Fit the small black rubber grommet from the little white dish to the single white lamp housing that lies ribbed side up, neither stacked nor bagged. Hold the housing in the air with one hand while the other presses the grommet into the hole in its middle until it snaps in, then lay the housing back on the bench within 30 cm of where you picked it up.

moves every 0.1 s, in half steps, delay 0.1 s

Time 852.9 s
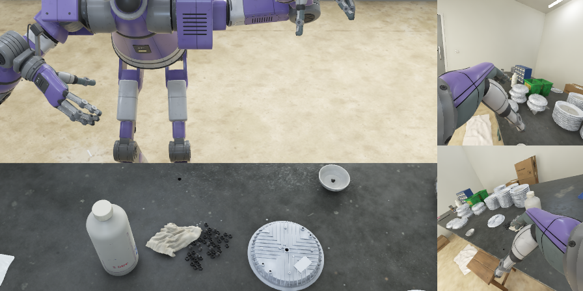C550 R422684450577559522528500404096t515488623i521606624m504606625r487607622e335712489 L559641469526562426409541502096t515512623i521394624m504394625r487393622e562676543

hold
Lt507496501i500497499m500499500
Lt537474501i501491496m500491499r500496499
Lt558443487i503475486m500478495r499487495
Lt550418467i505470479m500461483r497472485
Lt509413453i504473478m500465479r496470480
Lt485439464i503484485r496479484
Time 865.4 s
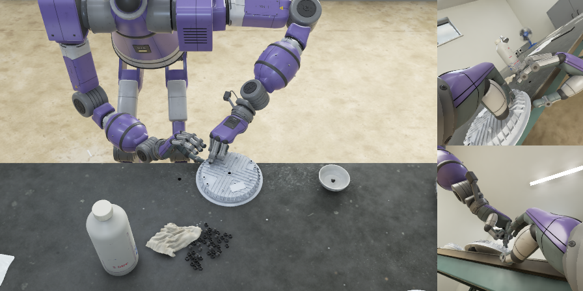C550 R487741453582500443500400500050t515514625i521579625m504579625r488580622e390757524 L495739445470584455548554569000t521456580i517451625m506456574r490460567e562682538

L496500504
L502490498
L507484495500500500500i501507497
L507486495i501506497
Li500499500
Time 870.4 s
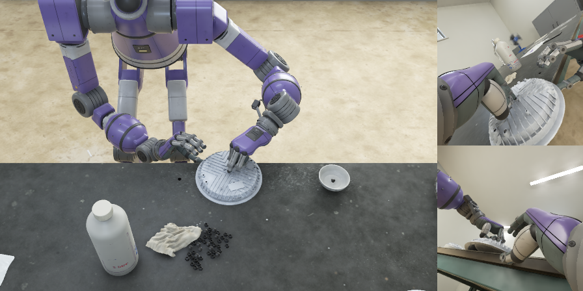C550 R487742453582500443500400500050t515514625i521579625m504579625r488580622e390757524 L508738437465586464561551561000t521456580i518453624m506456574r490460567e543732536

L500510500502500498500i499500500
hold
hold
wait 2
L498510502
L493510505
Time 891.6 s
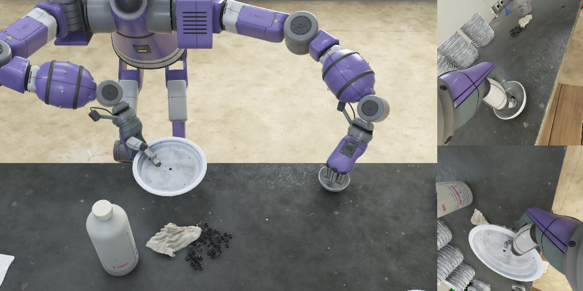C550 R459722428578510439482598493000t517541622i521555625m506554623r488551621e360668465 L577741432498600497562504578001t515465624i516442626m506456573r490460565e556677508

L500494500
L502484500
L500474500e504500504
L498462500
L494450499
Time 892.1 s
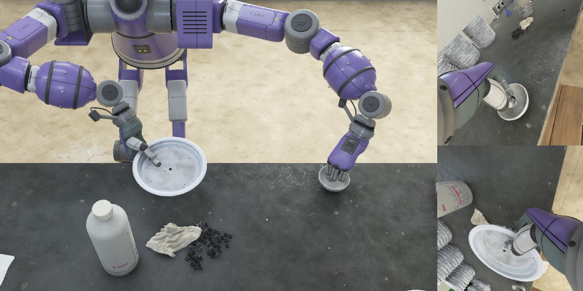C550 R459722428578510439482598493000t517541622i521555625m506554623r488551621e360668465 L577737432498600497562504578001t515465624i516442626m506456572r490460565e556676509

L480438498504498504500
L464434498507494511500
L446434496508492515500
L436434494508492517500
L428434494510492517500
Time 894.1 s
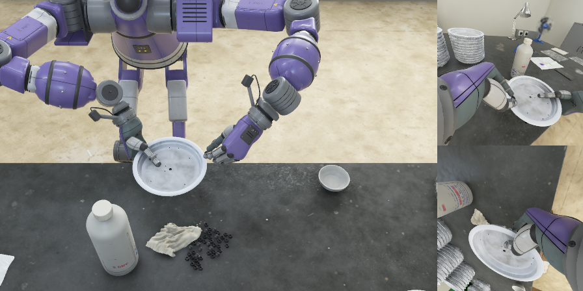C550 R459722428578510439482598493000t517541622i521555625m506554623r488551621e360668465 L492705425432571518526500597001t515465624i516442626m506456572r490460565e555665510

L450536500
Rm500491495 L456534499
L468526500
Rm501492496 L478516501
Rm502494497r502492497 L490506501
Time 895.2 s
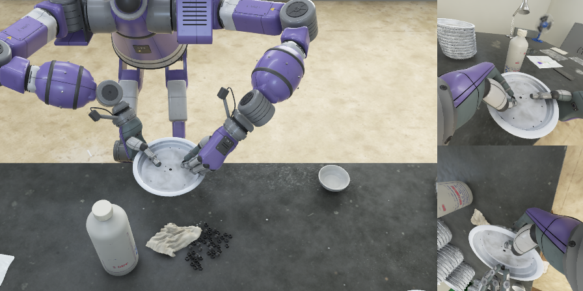C550 R459722428578510439482598493000t516541622i521555625m504554624r488551621e360668465 L479714424431571518525500597001t515465624i516442626m506456572r490460565e552665504

L474508497
Rm500490495r502492496 L468510496
L466512498e490504481
L472512497e494510485
Rm501492496r501494497 L484510498
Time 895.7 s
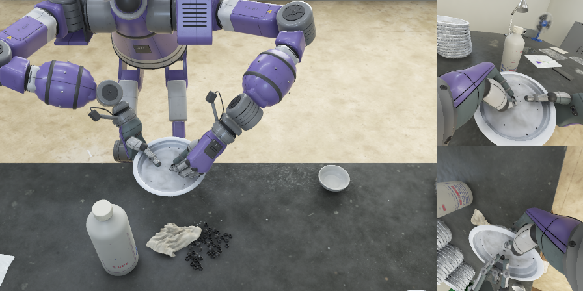C550 R459722428578510439482598493000t516541622i521555625m504553624r489551621e360668465 L471717424432571518525500597001t515465624i516442626m506456572r490460565e550664499

L494508499
L498506500
L500506500
Rm500491495r500494497
Li500501499
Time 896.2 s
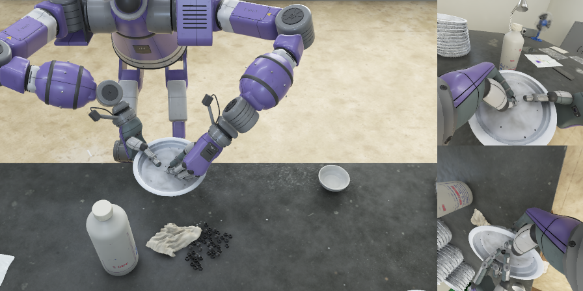C550 R459722428578510439482598493000t516541622i521555625m504554624r489552621e360668465 L470719423432571518525500597001t515465624i516442626m506456572r490460565e549665498

hold
hold
Rm501492496r501493497 Li500501500
Lt500499500i500501500
Lt500501500i500499500
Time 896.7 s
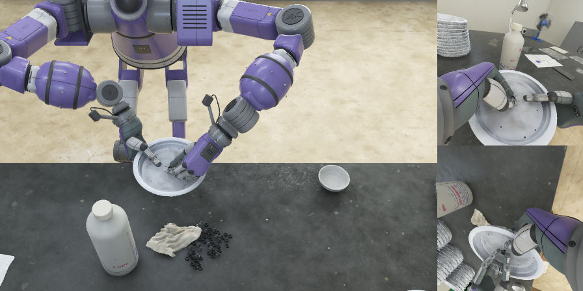C550 R459722428578510439482598493000t516541622i521555625m503554624r489552621e360668465 L470719423431571518525500597001t515465624i516443625m506456572r490460565e549666498

Lt500502500
Lt500503500i500498500
Lt500503500i500497500
Lt500504500i499496500
hold
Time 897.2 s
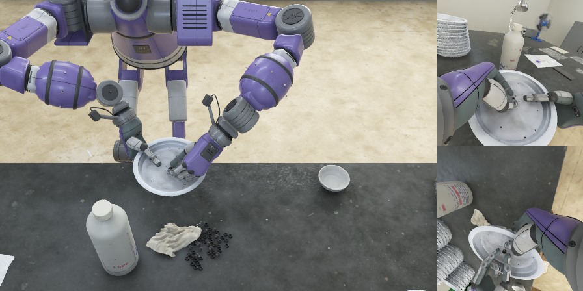C550 R459722428578510439482598493000t516541622i521555625m503554624r489552621e360668465 L470719423431571518525500597005t516468624i516440625m506456572r490460565e549666498

Lt500503500
Lt500501500
hold
Lt500499500
L500496500
L500488500
L500482502498500498500i500499500m500500501
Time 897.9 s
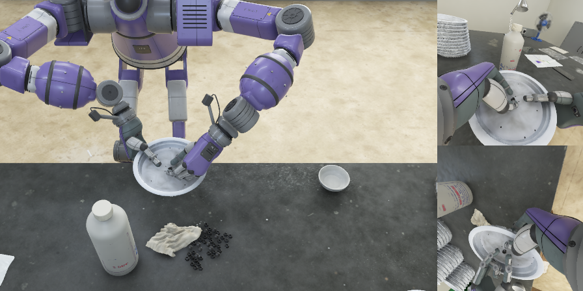C550 R459722428578510439482598493000t516541622i521555625m503554624r489552621e360668465 L470718423431571518525500597008t516470624i515438625m506456572r490460565e549665498

L500482502493504495500r500500501
L500484502485508492500i500498500m500500501
L502486502479512487500t499500500m500500501
L502486504474514485500
L502488504472514485500
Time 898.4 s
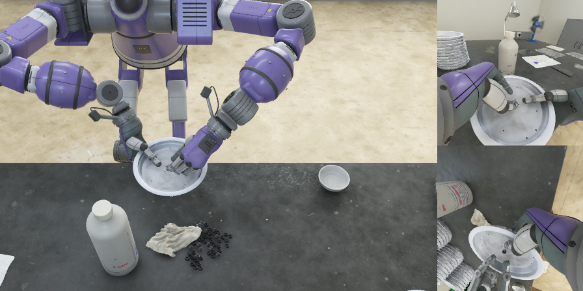C550 R459722428578510439482598493000t516541622i521555625m503554624r489552621e360668465 L471714424438578513532510594009t515470624i516437625m506456574r490460566e550663499

L502490504472514485500
L502488504474514485500
L501488506474514485500
L501488506472516485500
L502490504472516485500
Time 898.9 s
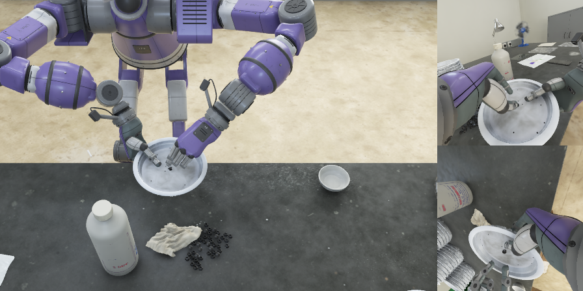C550 R459722428578510439482598493000t516541622i521555625m503554624r489552621e360669465 L471711424452587498547528583009t515470624i516436625m506456574r490460566e551662502

L502490504472514485500
L501490506472514485500
L501490506474514485500
L502490504474514485500
L500492504477512487500
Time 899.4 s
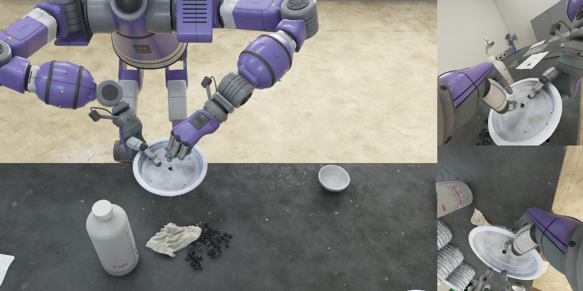C550 R459722428578510439482598493000t516541622i521555625m503554624r489552621e360668465 L472708425464591480563540566009t515470624i516436625m506456574r490460566e553662506

L500494504485508490500
L502496502493504495500
hold
hold
L498500500500500500500
hold
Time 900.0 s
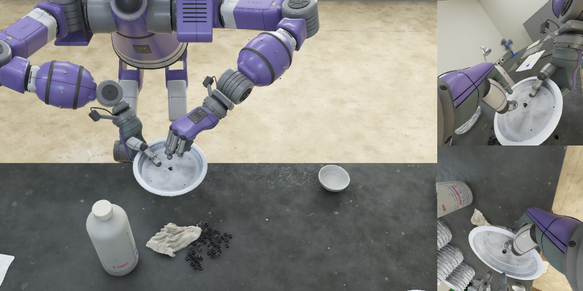C550 R459722428578510439482598493000t516541622i521555625m503554624r489552621e360668465 L473707425468591473569542559009t515470624i516436625m506456574r490460566e553663507

L500500500
Lt515495500i499491501m500501504r500500502
Lt538478492i500464498m498491530r500501516
Rt502540474 Lt548460477i503438486m496449551r497475547
Lt535447462i509439477m497405531r493424547
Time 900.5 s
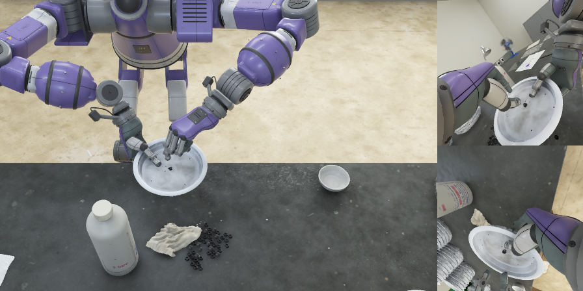C550 R459722428578510439482598493000t516541622i521555625m503554624r489552621e360668465 L473707425468591473569542559009t532464624i515424626m506457584r490461571e553663507

Lt504445456i509461478m500407499r493403517
Lt491464470i508484488r496421483
Lt489484487i504493493r499472486
Lt498501502i499506506m501500500r500495495
Lt497513510i491536523m499537517r501523513
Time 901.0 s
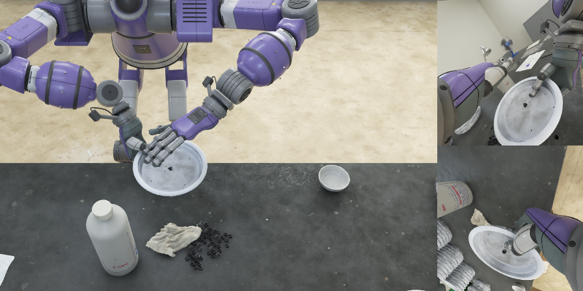C550 R459722428578510439482598493000t516541622i521555625m503554624r489552621e360668465 L473707425468591473569542559026t560398574i526361602m504353608r483360603e553663507

Lt489527513i490570527m500586504r504571510
Lt477539508i495578514m502592468r507593475
Lt469542496i500552502m503560450r506569449
Lt476530495
Lt486518494i500504499
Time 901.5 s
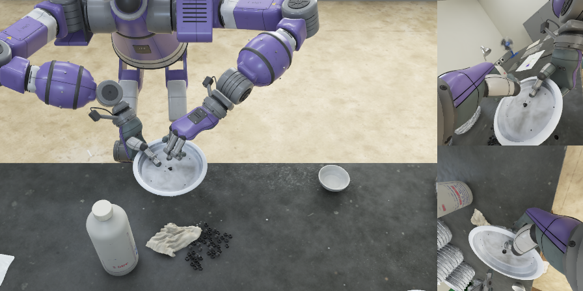C550 R459722428578510439482598493000t516541622i521555625m503554624r489552621e360668465 L473707425468591473569542559000t536437586i517444627m506453588r489457587e553663507

Lt494505497i500502499m500501496r500500495
Lt498502498m500500498
L496506502t498502499i501504499
L494512503498500502500
L492516503
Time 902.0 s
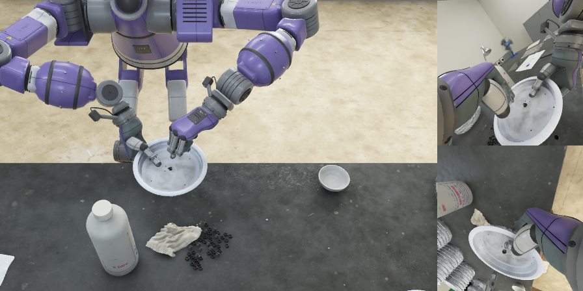C550 R459722428578510439482598493000t516541622i521555625m503554624r489552621e360668465 L472708425468591473569542559000t522454580i517449625m506457574r490460567e553662507

L489518505498500504500
L489520505
L492520503498500502500
L490518503498500502500
L489518505498500502500
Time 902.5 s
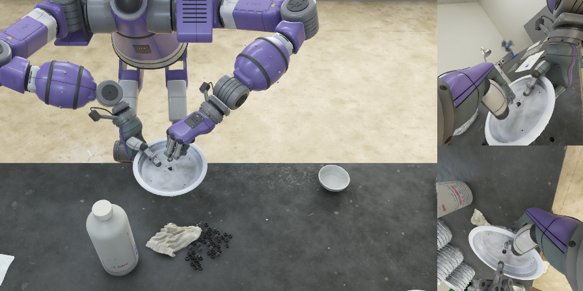C550 R459722428578510439482598493000t516541622i521555625m503554624r489552621e360668465 L470713426466589470568545558000t521456580i518452625m506456574r490460567e553663505

L494516503
L498514500500500502500
L500512496
L502510496
L504506496
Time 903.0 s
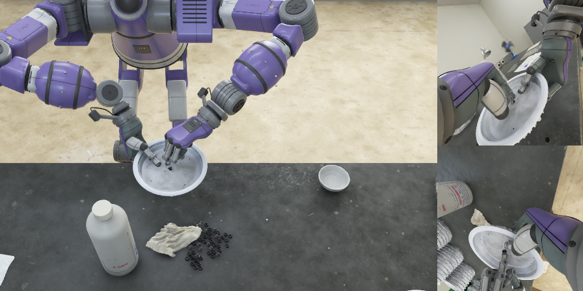C550 R459722428578510439482598493000t516541622i521555625m503554624r489552621e360669465 L468717426464588470567547557000t521456580i518452625m506456574r490460567e552663504

L504502496
L502500496
L502500496
L502498496
L505498495
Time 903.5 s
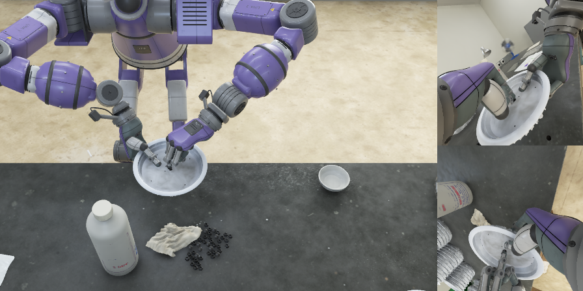C550 R459722428578510439482598493000t516541622i521555625m503554624r489552621e360668465 L469718425464588470567547557000t521456580i518452625m506456574r490460567e552665504

hold
L502500496
L503500494
L504502496
L502502498
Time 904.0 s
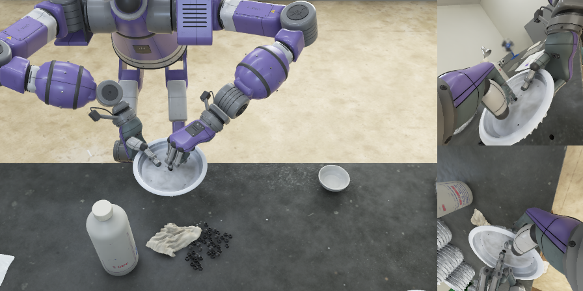C550 R459722428578510439482598493000t516541622i521555625m503554624r489552621e360668465 L470718424464588470567547557000t521456580i518452625m506456574r490460567e553667504

L500502500
Ri497466477m502491495r500493496 L498496502
L498488504
L500478504500500498500
L504470502502500496500
